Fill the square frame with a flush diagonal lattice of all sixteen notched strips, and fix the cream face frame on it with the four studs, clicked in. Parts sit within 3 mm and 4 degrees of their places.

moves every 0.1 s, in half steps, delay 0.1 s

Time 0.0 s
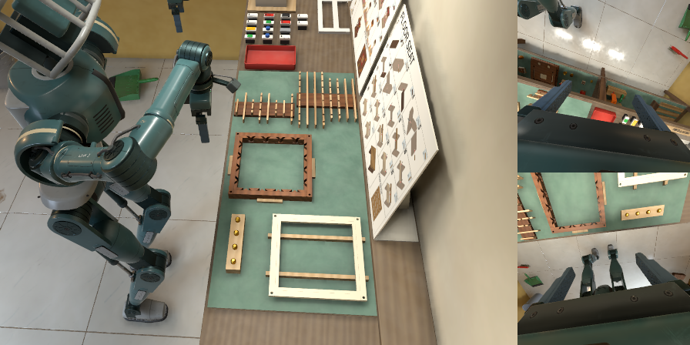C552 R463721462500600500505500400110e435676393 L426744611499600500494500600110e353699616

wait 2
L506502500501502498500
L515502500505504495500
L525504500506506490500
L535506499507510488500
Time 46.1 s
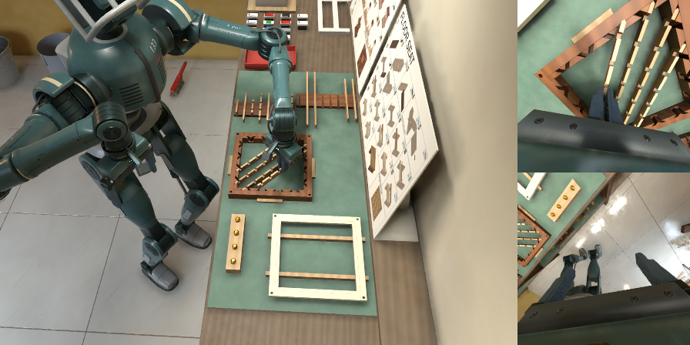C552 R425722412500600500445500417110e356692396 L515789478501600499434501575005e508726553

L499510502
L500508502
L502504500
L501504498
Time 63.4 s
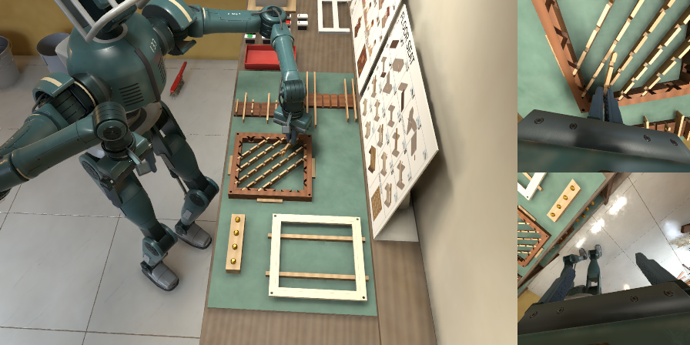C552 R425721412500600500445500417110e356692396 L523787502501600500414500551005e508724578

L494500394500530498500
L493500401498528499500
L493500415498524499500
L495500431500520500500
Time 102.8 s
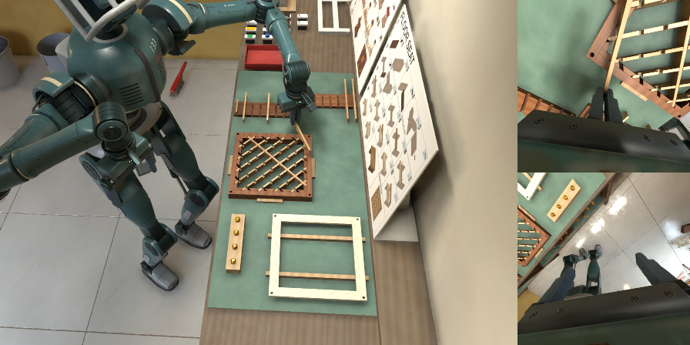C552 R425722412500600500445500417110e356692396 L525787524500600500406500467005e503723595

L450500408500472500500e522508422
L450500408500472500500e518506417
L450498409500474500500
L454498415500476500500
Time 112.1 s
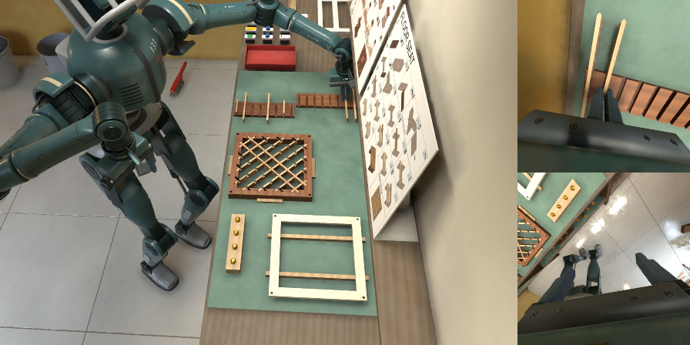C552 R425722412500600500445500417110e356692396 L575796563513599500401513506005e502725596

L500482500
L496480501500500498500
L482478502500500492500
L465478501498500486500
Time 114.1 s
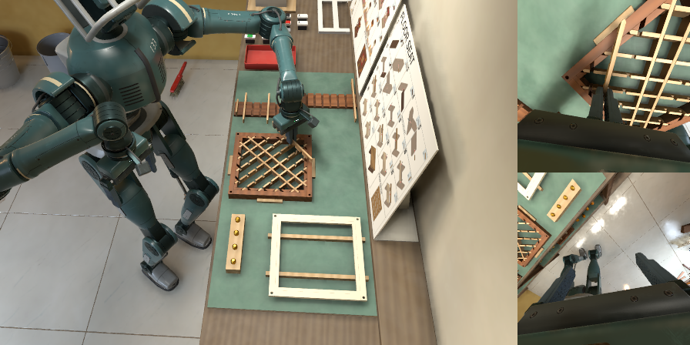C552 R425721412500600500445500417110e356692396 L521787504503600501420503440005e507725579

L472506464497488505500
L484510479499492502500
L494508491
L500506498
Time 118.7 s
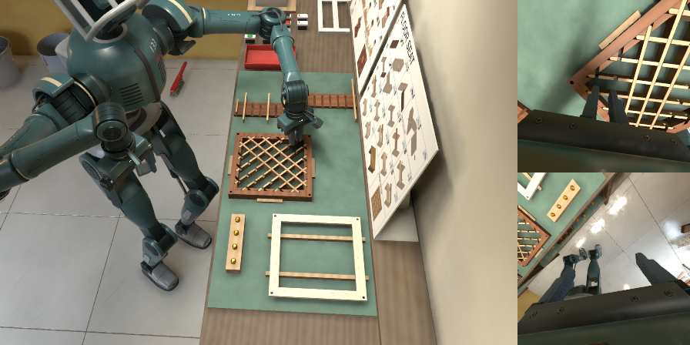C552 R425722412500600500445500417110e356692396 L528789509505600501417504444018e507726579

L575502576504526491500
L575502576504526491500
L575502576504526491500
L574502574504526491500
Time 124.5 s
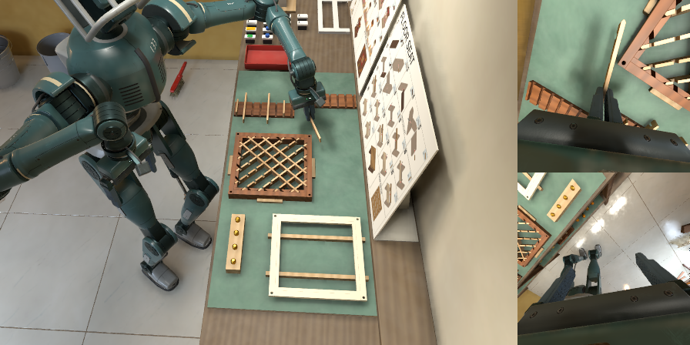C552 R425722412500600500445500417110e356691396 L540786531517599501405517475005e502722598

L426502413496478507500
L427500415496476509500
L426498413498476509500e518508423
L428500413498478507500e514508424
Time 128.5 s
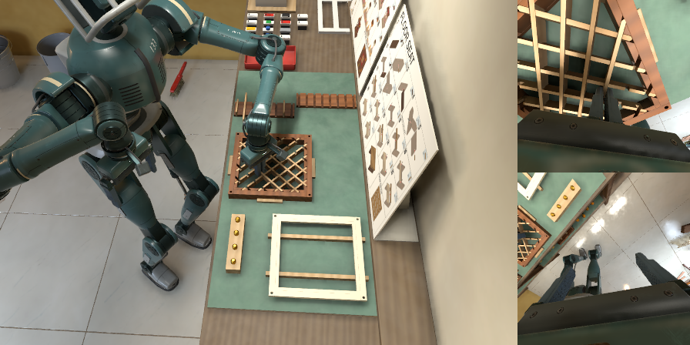C552 R425722412500600500445500417110e356692396 L497795479500600500425500433005e506733553

hold
L500500500500500500513
hold
hold
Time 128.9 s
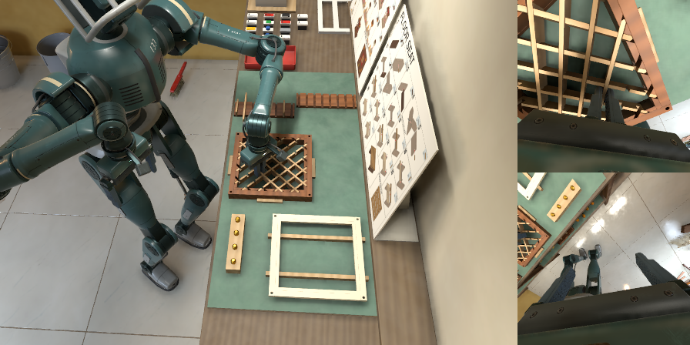C552 R425722412500600500445500417110e356692396 L496795479500600500425500434013e506734553

hold
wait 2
L500490500
L501478504
L503468522500506500500
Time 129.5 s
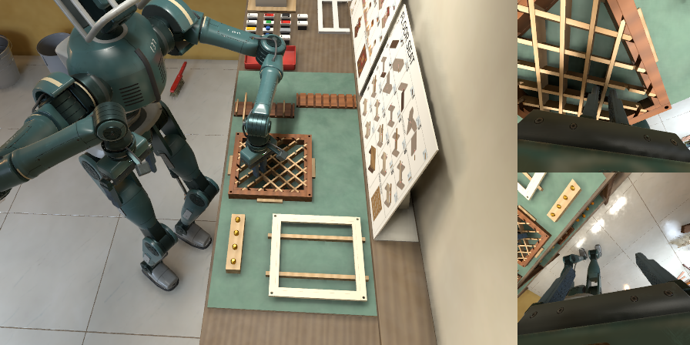C552 R425722412500600500445500417110e356692396 L496794479500600500425500434018e506733553

L505468544500514500500
L508480574500524500500
L511494598500530500500
L511502609500532502500
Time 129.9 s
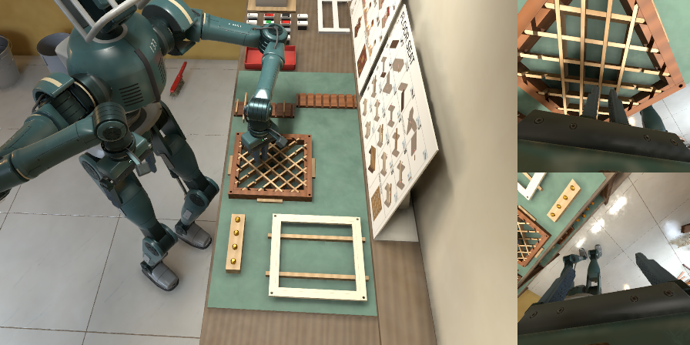C552 R425722412500600500445500417110e356692396 L498789491500600500417500444018e508730562

L511502609500532502500
L512502611500534500500
L511502609500534500500
L511504609502532500500
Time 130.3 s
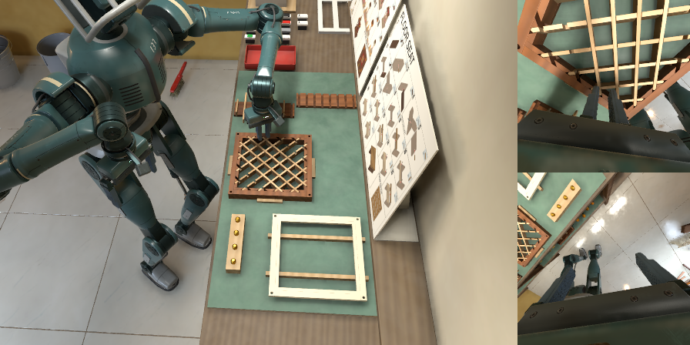C552 R425722412500600500445500417110e356692396 L500789515500600499406500466018e505727587

L512502606502532501500
L512502606500532502500
L511502600500532500500
L509502591500528500500
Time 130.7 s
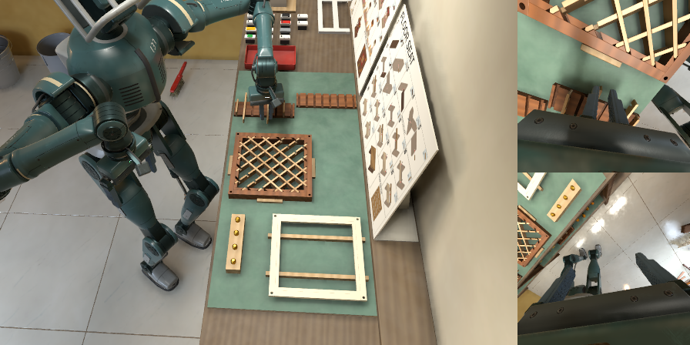C552 R425722412500600500445500417110e356692396 L503789538500600500401500489018e495723609

L508500572500522500500
L505500550500516500500
L502502532502510500500
L502504516
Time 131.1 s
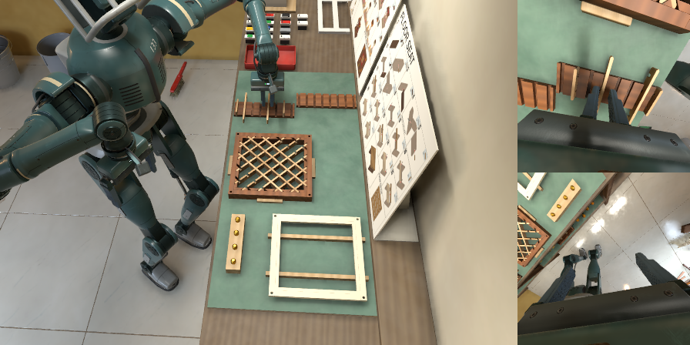C552 R425722412500600500445500417110e356692396 L504790552501600499400501504018e485718622

L501506506
hold
L500504500
hold
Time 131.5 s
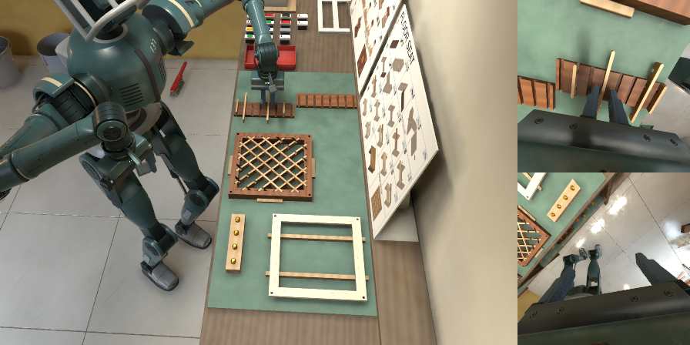C552 R425722412500600500445500417110e356692396 L504790553501600500400501505018e483718623

hold
hold
L502504500500502502500
L502512500
L500520500
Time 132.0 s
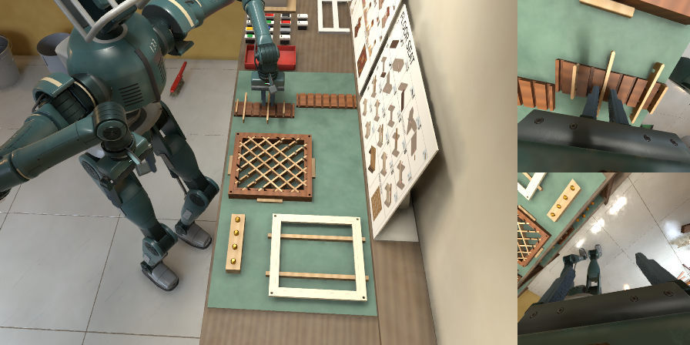C552 R425722412500600500445500417110e356692396 L504791553500600500400500506018e484718623

L500524500
L500520500
L500512500
hold
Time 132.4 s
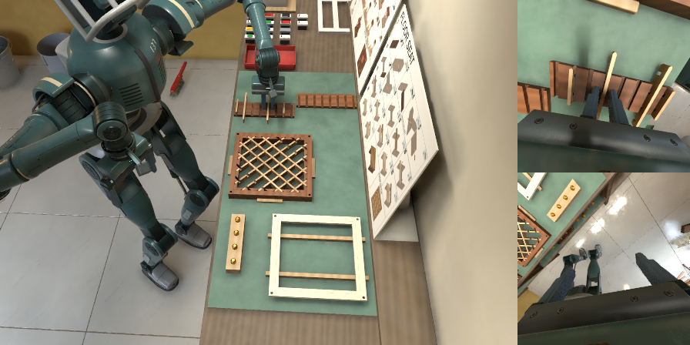C552 R425722412500600500445500417110e356692396 L504796553500600500400500506018e484719622

L500502500
L500502500500500500482
L500500500
hold
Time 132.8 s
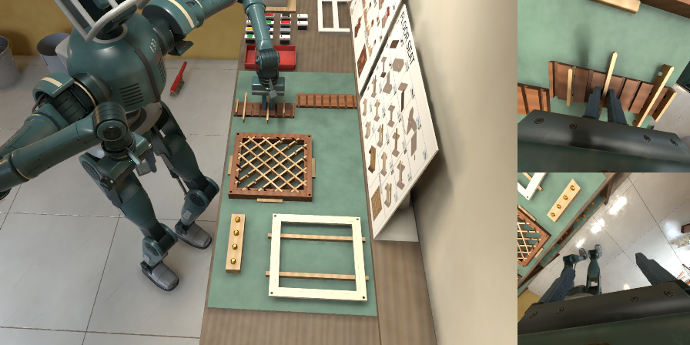C552 R425722412500600500445500417110e356692396 L504796553500600500400500506009e485719622

hold
hold
hold
L500490500
L501478498
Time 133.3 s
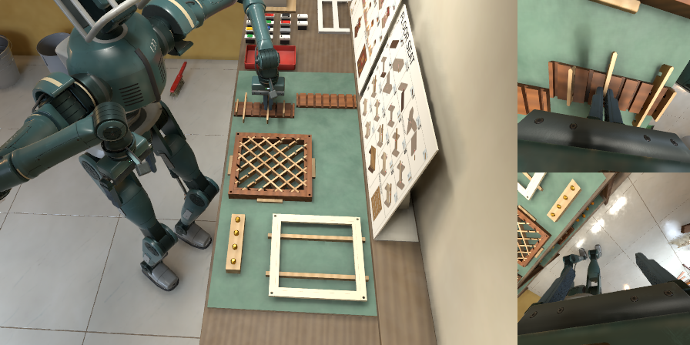C552 R425722412500600500445500417110e356692396 L504796553500600500400500506005e485719622

L504462493500498500500
L506454482500492500500
L514470457500480500500
L524490432500470500500e552514444
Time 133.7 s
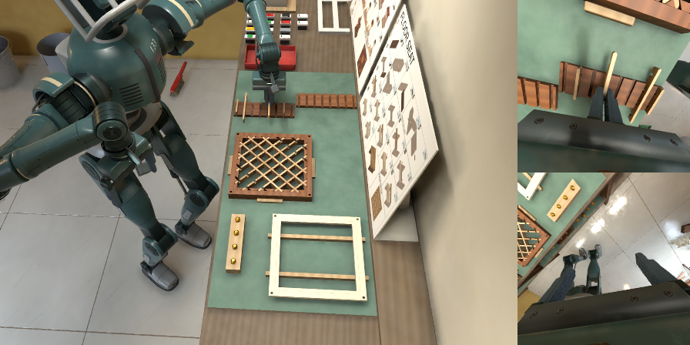C552 R425721412500600500445500417110e356692396 L505788550500600500400500501005e485718622

L529500420500466500500e558512429
L529500420500466500500
L530500422500464500500
L529500420500464498500
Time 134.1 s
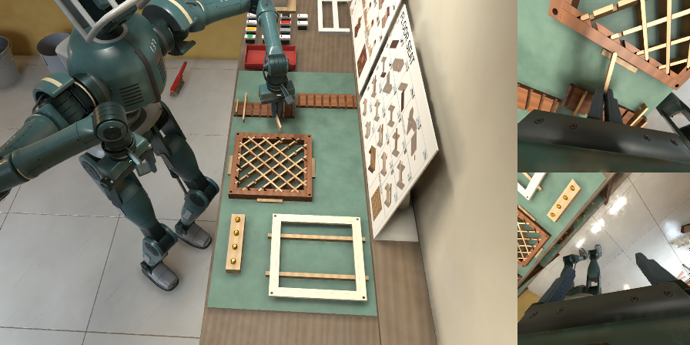C552 R425722412500600500445500417110e356692396 L511788534499600500403499476005e496721608

L529500418500464498500
L527500421500466500500
L528500425500466500500
L527500427500468498500
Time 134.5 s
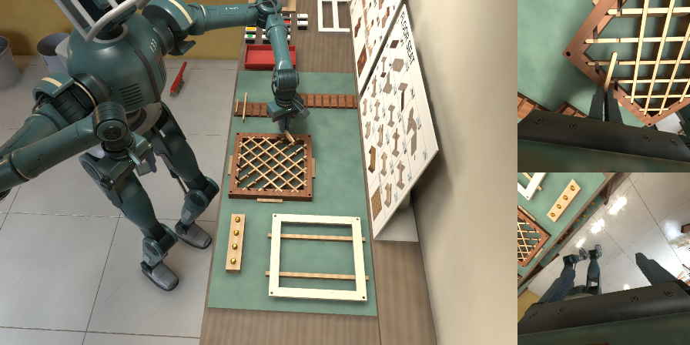C552 R425722412500600500445500417110e356692396 L518788517499600501412499452005e504724592

L523500436500472498500
L518500450500478500500
L513504468500486500500
L508508482500492498500
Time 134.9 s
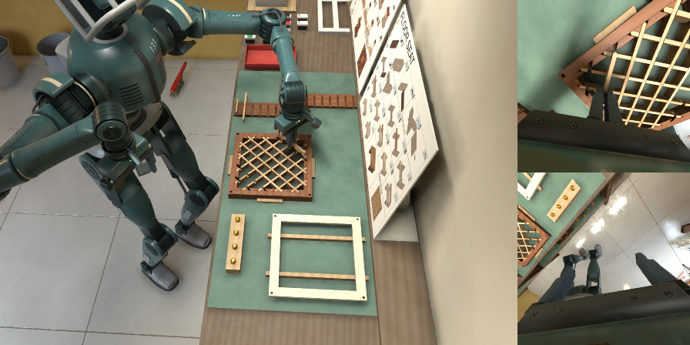C552 R425722412500600500445500417110e356692396 L522788504499600501424499436005e507726578

L502510493
L500508498
L500506500
hold
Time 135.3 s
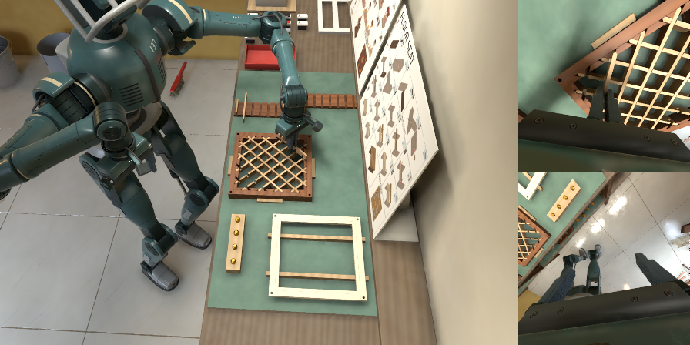C552 R425722412500600500445500417110e356692396 L523790502500600500425500434005e508727575

hold
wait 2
L500504500
L498508499499500502500
L498510499
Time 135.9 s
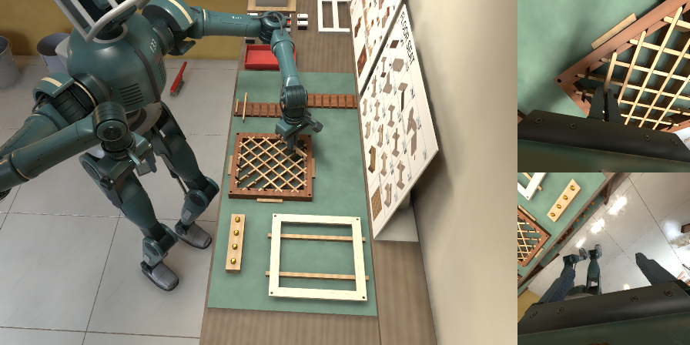C552 R425722412500600500445500417110e356692396 L523790502500600500425500434005e508727575

L500506500
L502504501
hold
L503502503
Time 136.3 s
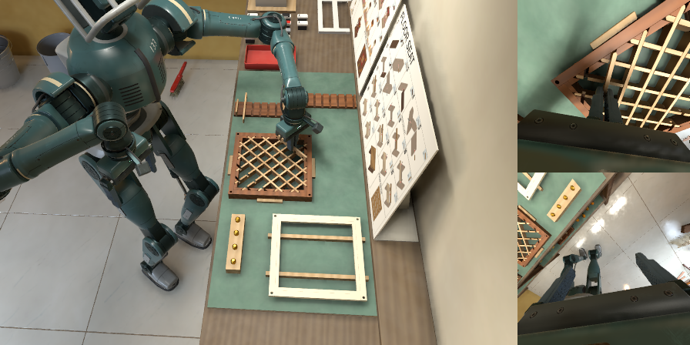C552 R425722412500600500445500417110e356692396 L523792502499600500425499434005e508728575

hold
L500502502
L500504500
hold
hold
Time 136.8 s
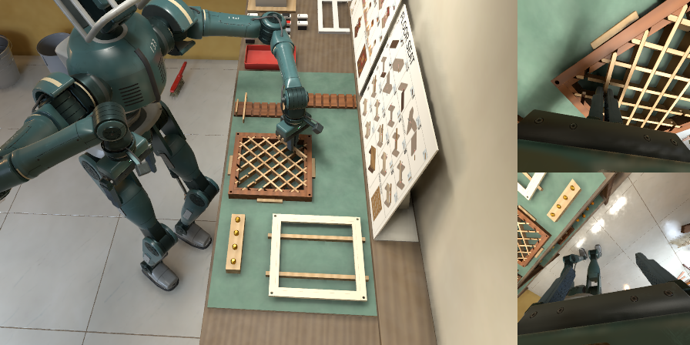C552 R425722412500600500445500417110e356692396 L523792503499600500425499434005e507728575

hold
L500502500
L500506500
L500510500
L500512500
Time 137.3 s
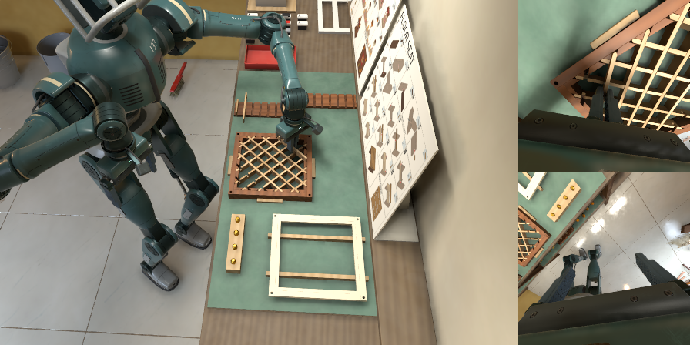C552 R425722412500600500445500417110e356692396 L523793503499600500425499434005e507729575

L500512500
L500512498
L500510498
L500506500
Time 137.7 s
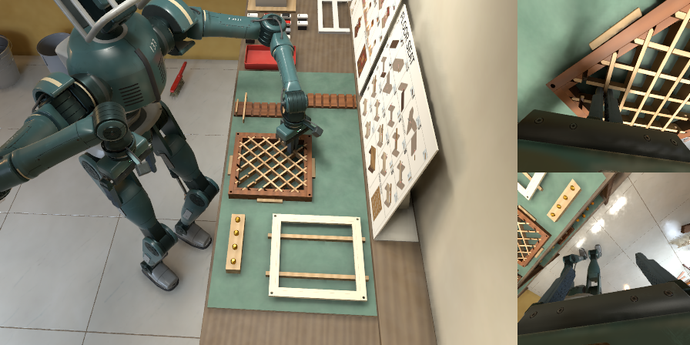C552 R425722412500600500445500417110e356692396 L523796502499600500425499434005e507730575

hold
hold
L500502500500498500513
hold
L500500500
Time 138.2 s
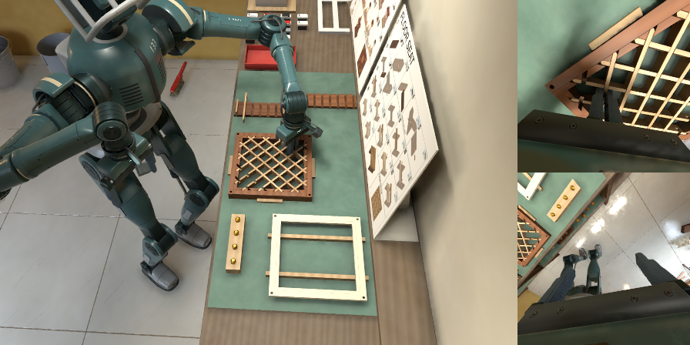C552 R425722412500600500445500417110e356692396 L523796502499600500425499434009e507730575

hold
hold
hold
L500488500
L499476502500502500500
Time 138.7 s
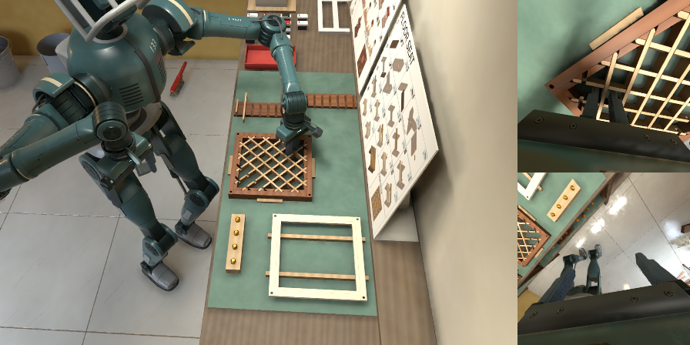C552 R425722412500600500445500417110e356692396 L523796502499600500425499433018e507730575

L498464517500508500500
L497462538500516500500
L495476561500528500500
L493494578500536500500
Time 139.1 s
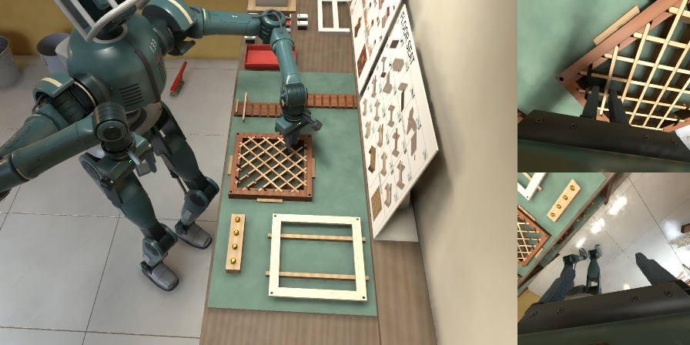C552 R425722412500600500445500417110e356692396 L523789506499600500422499438018e507727579

L491504587500538500500
L491504587500538500500
L491504587500538502500
L493502586500540502500
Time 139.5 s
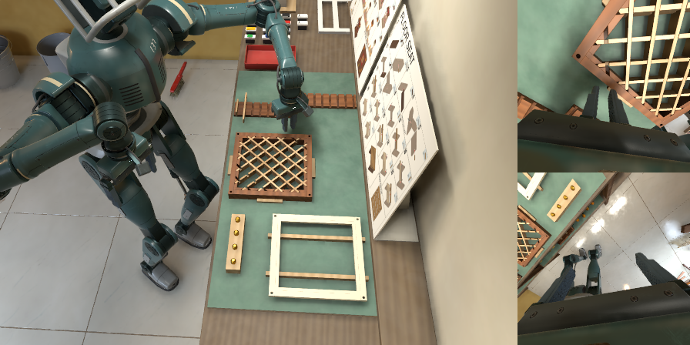C552 R425722412500600500445500417110e356692396 L521789522500600500409499458018e502725596

L491502587500540500500
L492502582500536500500
L493504572500532500500
L494502559500526500500
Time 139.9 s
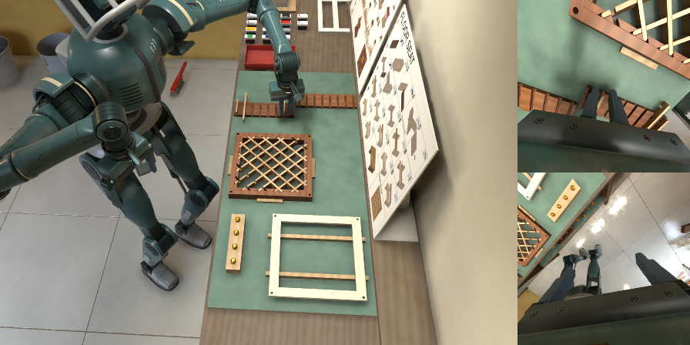C552 R425722412500600500445500417110e356692396 L519789542500600500401500489018e494721612

L494502543500520500500
L497502528502512501500
L499504513502506501500
L501506504
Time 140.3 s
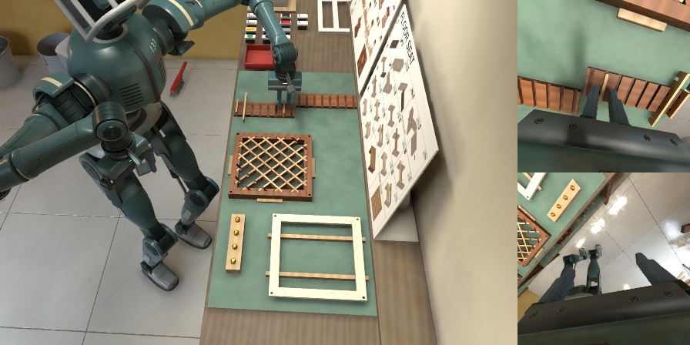C552 R425721412500600500445500417110e356692396 L518790552500600500400500505018e488719619

hold
L500502500
hold
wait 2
L500508500
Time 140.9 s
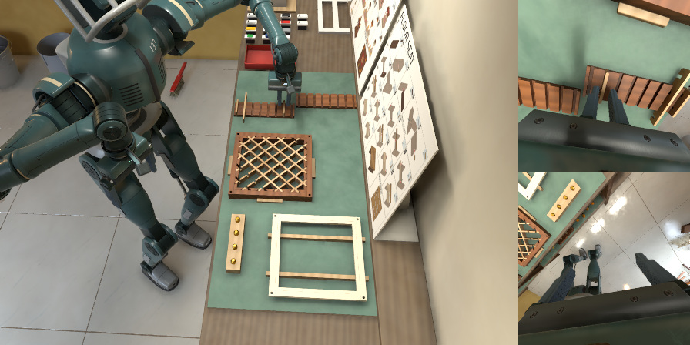C552 R425722412500600500445500417110e356692396 L518791553499600501400499506018e488719619

L500516498498500499500
L501518498
L502514500
hold
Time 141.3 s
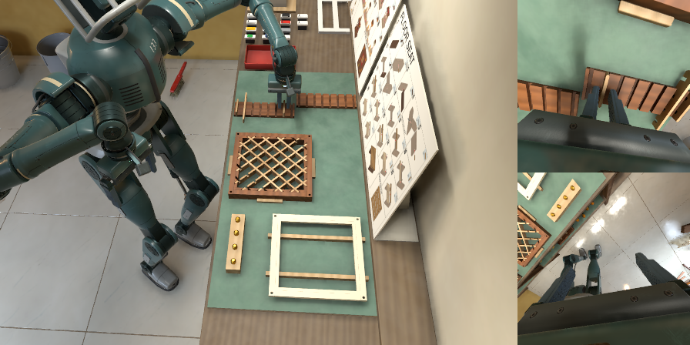C552 R425722412500600500445500417110e356692396 L518793552500600500400500506018e488720619

L500502500
L500500500500500500482
hold
hold
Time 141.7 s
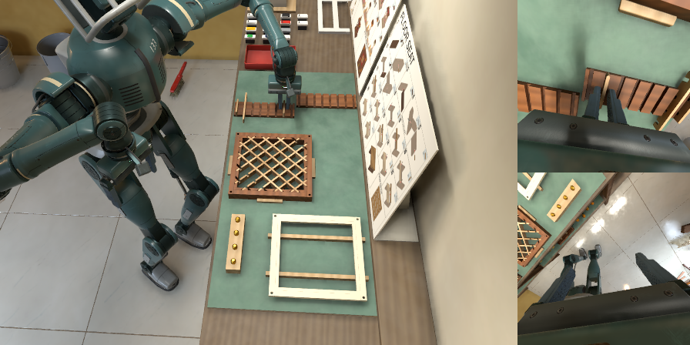C552 R425722412500600500445500417110e356692396 L518794552500600500400500506010e488720618

hold
hold
hold
L500490500
L500478500
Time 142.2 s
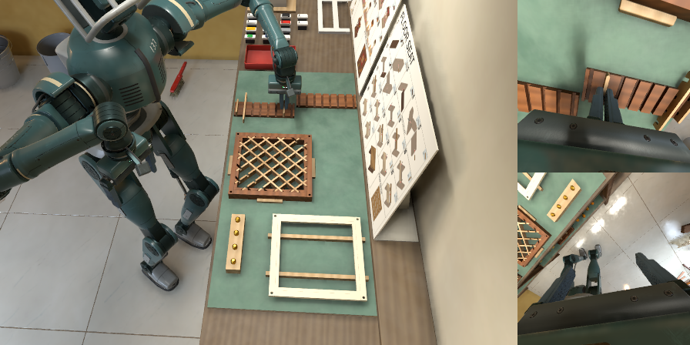C552 R425722412500600500445500417110e356692396 L518794552500600500400500506005e488720618

L502460493500496500500
L504452484500492500500
L509466463500482500500e524496473
L514488443502470500500
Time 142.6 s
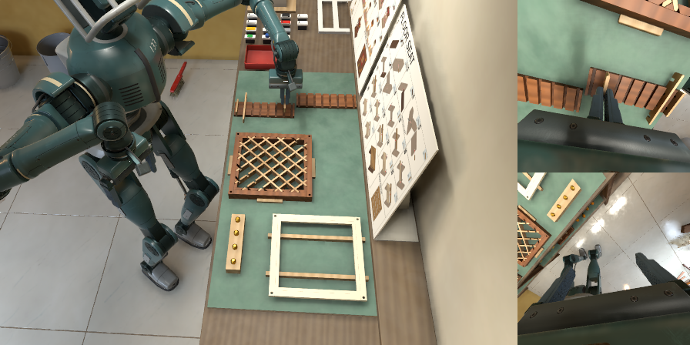C552 R425721412500600500445500417110e356692396 L519786550500600499400500501005e488719618

L518500432502464500500
L517502430500464500500
L518500432500466498500
L517500430500466498500
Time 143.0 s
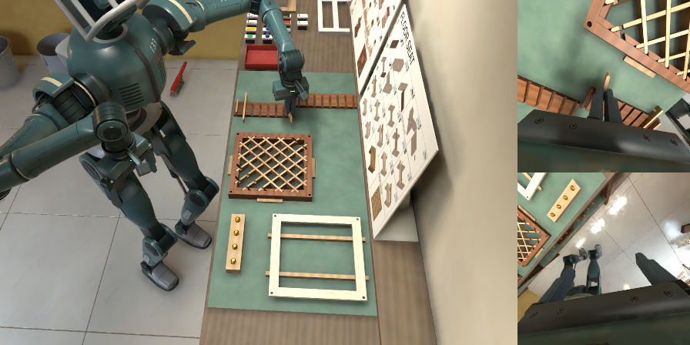C552 R425722412500600500445500417110e356692396 L523785536500600500403500476005e497721607

L519500429500464500500
L520500431500464500500
L518500432500466498500
L515500438500468498500
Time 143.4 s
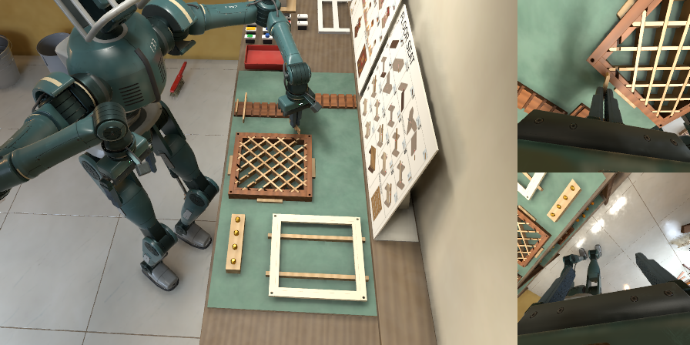C552 R425722412500600500445500417110e356692396 L527786521500600500413500451005e504724593

L513500445500472500500
L511500456500478500500e511500456
L507504471498486499500e507498471
L504508484498492499500
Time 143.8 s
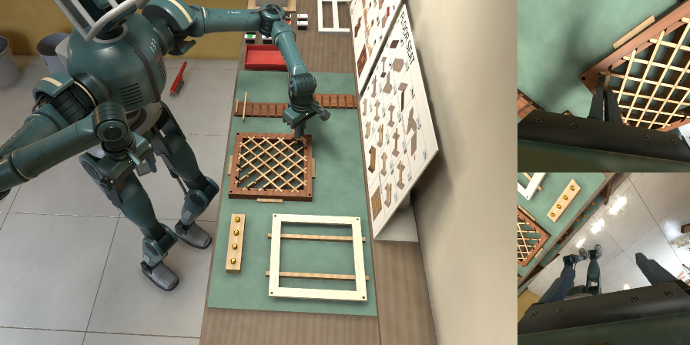C552 R425722412500600500445500417110e356692396 L529786510500600500424500435005e507725582

L502510493500496500500
L501510498
hold
hold
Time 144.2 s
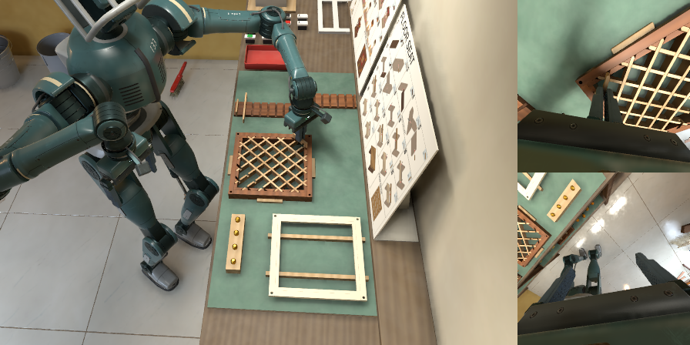C552 R425722412500600500445500417110e356691396 L530788508500600500425500433005e507725579

L500502500
hold
hold
hold
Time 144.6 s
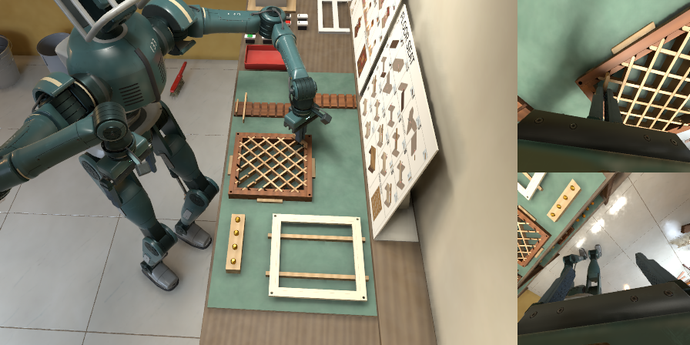C552 R425722412500600500445500417110e356692396 L530788508500600500425500434005e507725579

L498504499
L496510499498500500500
L496512499
L500508500
L500504500
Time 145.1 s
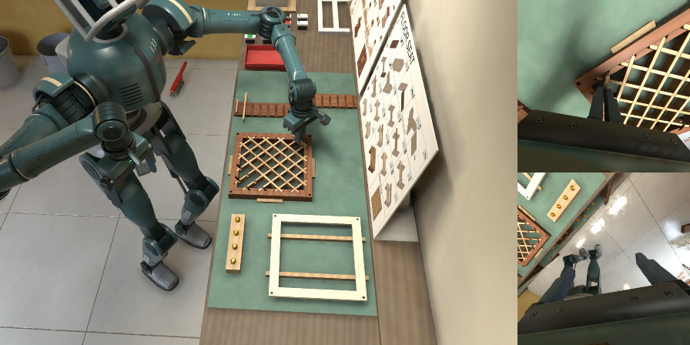C552 R425722412500600500445500417110e356692396 L529789508500600499425500434005e507726580

L500504502
L502504501
L503502503
L500502500
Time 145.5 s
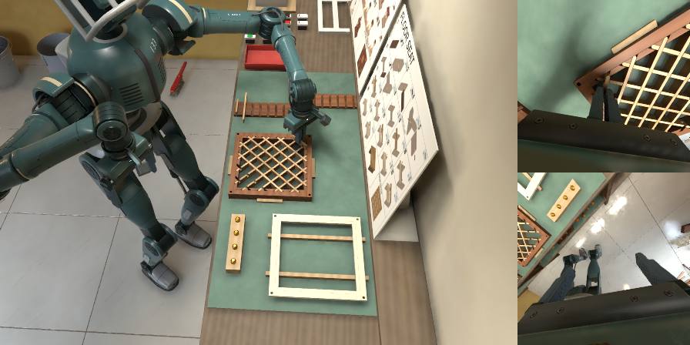C552 R425722412500600500445500417110e356692396 L530790509500600499425499434005e507726580

hold
L500502498
hold
hold
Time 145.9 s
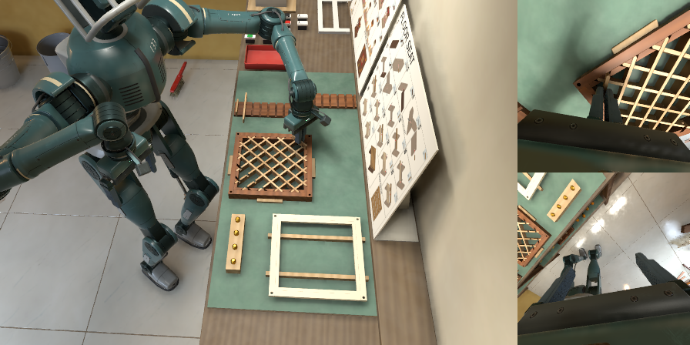C552 R425722412500600500445500417110e356692396 L530790508500600499425499434005e507727580

hold
L500502500
L500504500
L498506500
L500508500
